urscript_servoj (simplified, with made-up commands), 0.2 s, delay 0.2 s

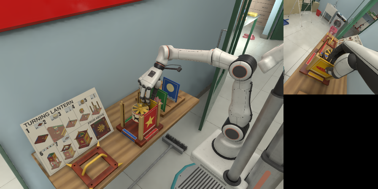R joints -10 6 98 15 92 -123, 500 234 198, -1 6 -100, -10 99 6, 23, tips 21 44 177, 34 88 178, 9 88 178, -15 59 84, -31 57 75. Torso joints 389. Base. Camera -145 899 948, 58 -54 -61, -66 -75 3
servoj([-0.1808, 0.0998, 1.7043, 0.2546, 1.6012, -2.1421])
rq_move(213)
set_thumb([0.021, 0.044, 0.177])
set_index([0.034, 0.088, 0.178])
set_middle([0.009, 0.088, 0.178])
set_ring([-0.015, 0.059, 0.084])
set_little([-0.031, 0.057, 0.075])
set_torso([0.389])
set_base([0.000, 0.000, 0.0000])

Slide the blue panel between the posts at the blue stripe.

servoj([-0.1812, 0.0981, 1.7001, 0.2516, 1.6066, -2.1400])
rq_move(203)
set_thumb([0.022, 0.042, 0.177])
set_index([0.034, 0.091, 0.178])
set_middle([0.009, 0.091, 0.178])
set_ring([-0.015, 0.058, 0.092])
set_little([-0.030, 0.056, 0.082])
